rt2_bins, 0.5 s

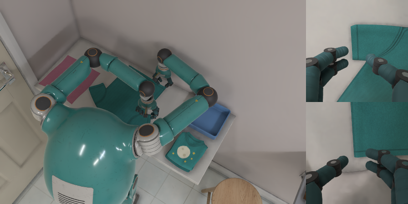R 516 -172 872, 0 0 -100, 32 95 0, 27, tips 0 -23 145, 12 22 146, -12 22 146. L 302 -155 881, -1 -1 -100, -15 99 -1, 28, tips 0 23 145, 12 -22 147, -12 -22 147. Base. Camera -416 -403 2280, 49 15 -86, 30 -95 1

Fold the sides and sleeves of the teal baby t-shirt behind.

0 128 128 124 128 128 126 199 128 128 128 128 128 128 128 128 128 128 127 121 128 128 131 199 128 128 128 128 128 128 128 128 128 128 128 128
